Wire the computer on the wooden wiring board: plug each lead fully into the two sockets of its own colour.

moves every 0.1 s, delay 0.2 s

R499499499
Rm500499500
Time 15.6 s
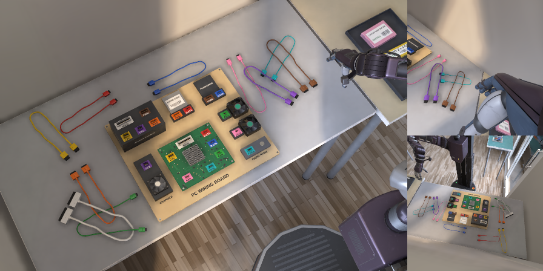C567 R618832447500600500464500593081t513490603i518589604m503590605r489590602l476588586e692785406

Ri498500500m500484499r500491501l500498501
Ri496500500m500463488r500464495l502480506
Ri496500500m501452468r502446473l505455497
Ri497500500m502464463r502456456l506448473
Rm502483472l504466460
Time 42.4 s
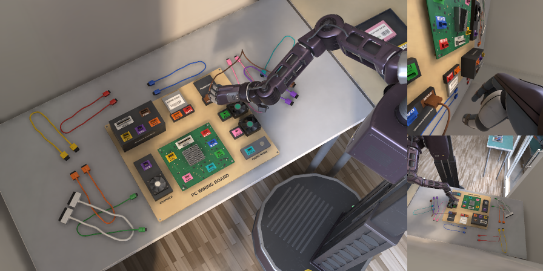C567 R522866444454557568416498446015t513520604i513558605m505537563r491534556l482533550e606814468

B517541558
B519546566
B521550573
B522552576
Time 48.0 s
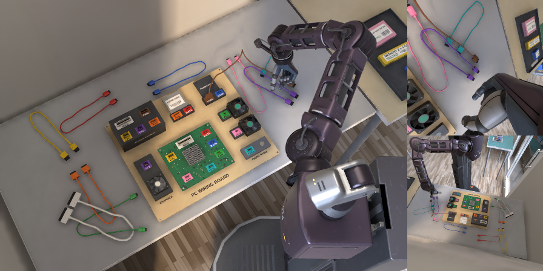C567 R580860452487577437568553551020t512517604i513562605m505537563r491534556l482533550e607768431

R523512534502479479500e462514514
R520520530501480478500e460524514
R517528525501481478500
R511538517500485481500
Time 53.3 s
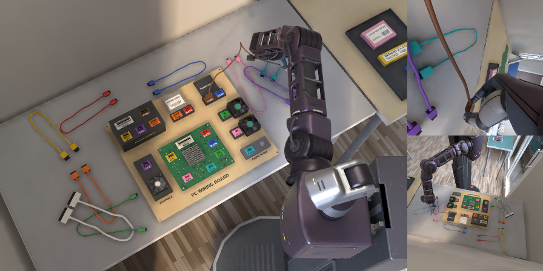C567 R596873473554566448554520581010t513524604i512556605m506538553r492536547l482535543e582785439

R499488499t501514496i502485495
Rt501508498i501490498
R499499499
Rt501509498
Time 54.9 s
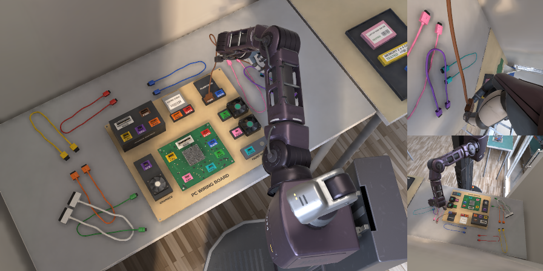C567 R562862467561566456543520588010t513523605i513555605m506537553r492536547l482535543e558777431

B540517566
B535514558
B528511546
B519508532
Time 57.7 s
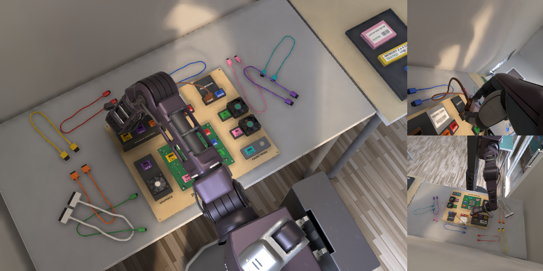C567 R478856434528590533555457572010t514524604i513556606m506537553r492536547l482535543e484768390

R490501496511506526500e497498497
R491503497510506527500
R493504497508507527500
R494508497507508526500
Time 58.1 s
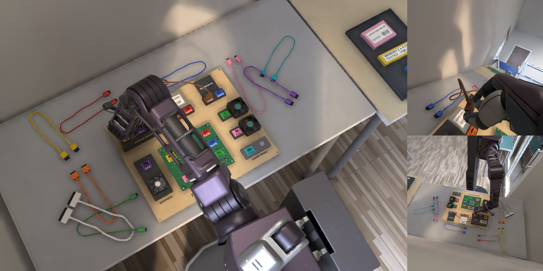C567 R472856433499587549574468559010t513524604i512556605m506537553r492536547l482535543e480765387

R496516497505508525500
R498523498504507522500
R499526499502504513500
R499525499501502505500
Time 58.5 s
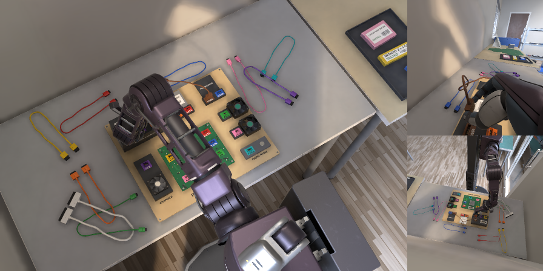C567 R468860432473576559587493549010t513524604i512556605m506537553r492536547l482535543e482768389

R500515499
hold
hold
hold
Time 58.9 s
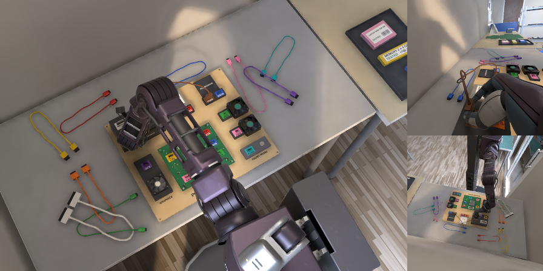C567 R467869432467572561589503545010t513524604i512556605m506537553r492536547l482535543e484778393

hold
hold
hold
hold
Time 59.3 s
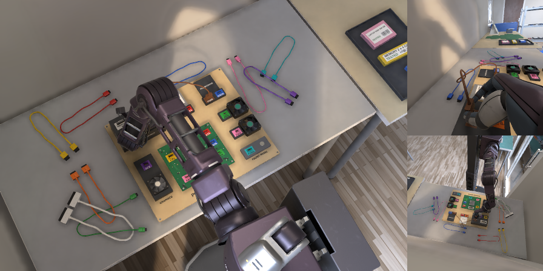C567 R468869432467572561589502545010t513524604i512556605m506537553r492536547l482535543e484778393

R501504499504498500500
R501508498507497500500
R501508499t499509498
R500505499
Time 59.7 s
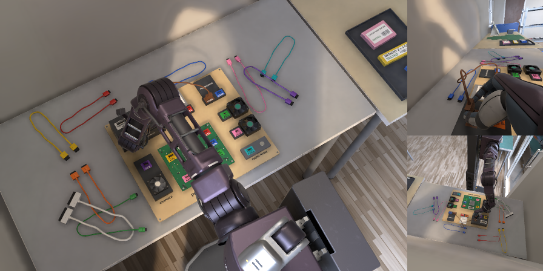C567 R468871432466570563589501546010t513524604i512556605m506537553r492536547l482535543e485779393

R500504499501500500500
R500505498
R501504499
hold
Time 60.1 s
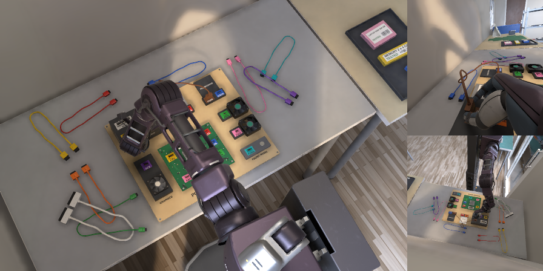C567 R468873432466568565588499547010t513523604i512555605m506537553r492536547l482535543e487784395

Rt499512497i502489497
Rt499514496i502487496
R500501500499500499500t500517495i503484495
R500501500494500497500t500519494i503482494
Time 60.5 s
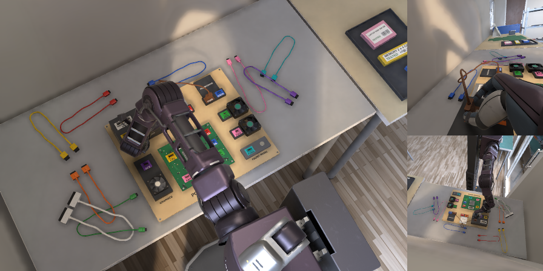C567 R468873432465567565588499547010t513523604i513555605m506537553r492536547l482535543e487785395

R500501500489499495500t500521493i503481493
R500501500486499494500
R500501501486499493500i503481493
R500501501486500493500
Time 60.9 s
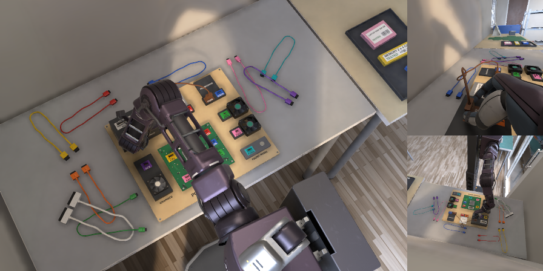C567 R468874432468575558588500548010t514524604i513555605m506537553r492536547l482535543e486783394

R500501500486500492500
R500502501485500492500
R500502501485499492500
R500501501486500493500
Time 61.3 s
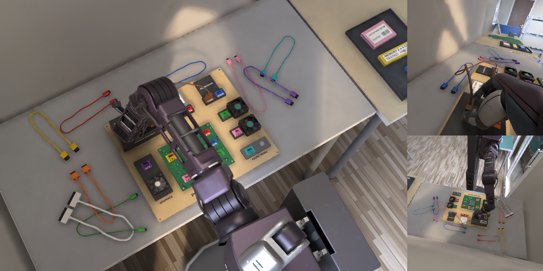C567 R468873432478589540587500548009t514524604i514555605m506537553r492536547l482535543e484776393

R500502501487500493500
R500502500491500495500
hold
hold
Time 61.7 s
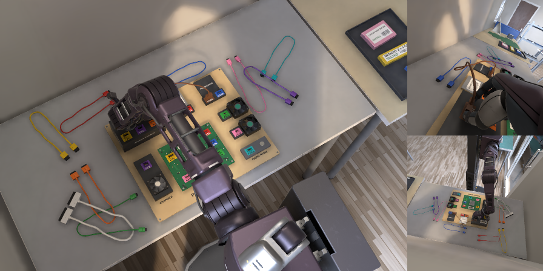C567 R467873433485596526587500549009t514524604i514555605m506537553r492536547l482535543e485775393

hold
hold
hold
R501505498t501530487i504472487
R501507498t502535482i505467482
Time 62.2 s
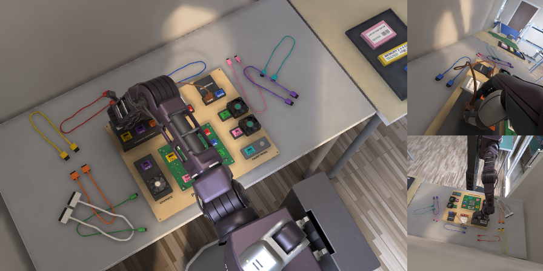C567 R467873433486596524587500549009t514524604i514555605m506537553r492536547l482535543e485775393

R501508498t502535482
R501509498i506466482
hold
hold
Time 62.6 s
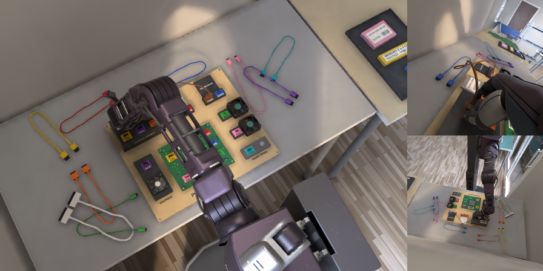C567 R467874432486596525587500549008t515525604i514555605m506537553r492536547l482535543e485777393

hold
hold
hold
R501509498
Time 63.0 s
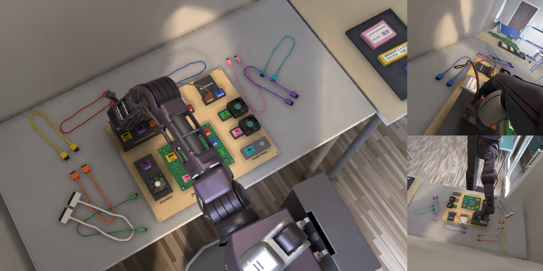C567 R467874432486596525587500549008t515525604i513555605m506537553r492536547l482535543e485777393

R501510498
R501510499
R501509499
R501502499
R500496499
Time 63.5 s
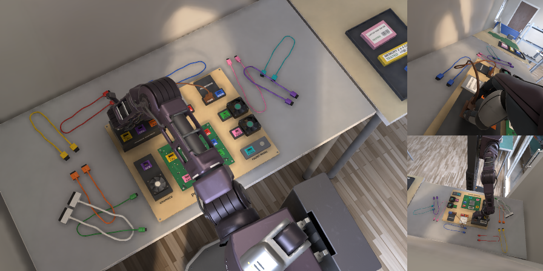C567 R467874432486596525587500549008t515525604i513555605m506537553r492536547l482535543e485777393

R500496499
Rt504534482i506466481
Rt503528488i505472487
Rt502521492i503478491m500501499
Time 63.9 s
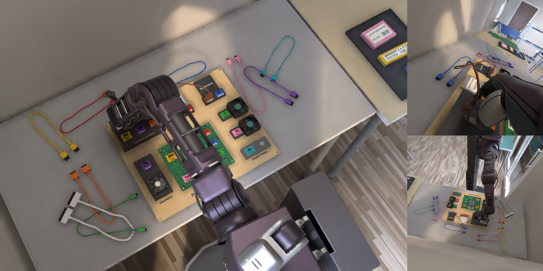C567 R467873433487596524587500549008t513525604i513555605m506537553r492536547l482535543e485775393

Rt502518494i503482494
R500499499t500507498i501493498m500499500
R500498499t500499500i501501500m500499501
R501489497t500497500i500503500
R503478494t500496500i500504500
R504466491t500488500i500511500m500499504r500499503l500499503
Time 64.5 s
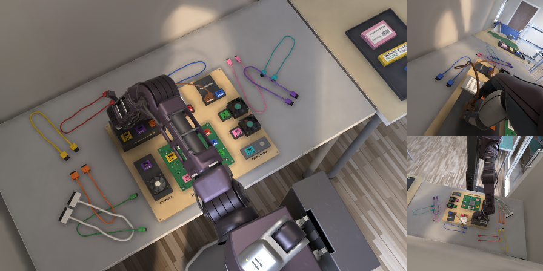C567 R467873433486596524587500549011t513523604i513556605m506537552r492536547l482535543e485775393

R506461490t500490500i500508500m500499506l501498504
R505466491t500494500i500505500m500499506r500498506l501497504
R504477493m499500505r500499503l500499504
R502488496m499501504
